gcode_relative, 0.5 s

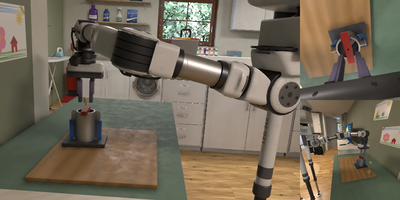R 708 -328 166, 0 0 -100, 99 -14 0, 25. Base. Camera 671 621 372, -19 -96 -21, -98 18 5

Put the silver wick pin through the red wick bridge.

G91 G1 X3.4 Y-99.0 Z10.1 A-0.1 B0.1 C-0.5 S24.8
